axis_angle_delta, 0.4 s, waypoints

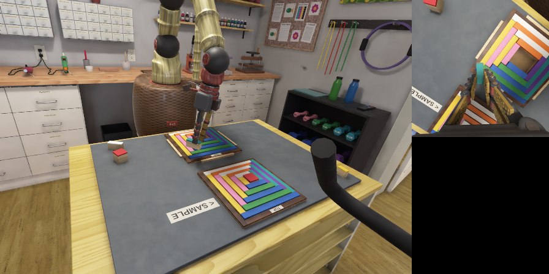R 582 11 970, -8 -12 -99, -74 67 -2, 18. Base. Camera 1253 -233 1322, -83 34 -44, 34 94 9

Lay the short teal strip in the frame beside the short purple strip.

position: -9.2 7.1 -0.4; rotation: 0.02 0.04 -1.00 27.3; gripper: 1.3
base: 0.0 -0.1 0.0
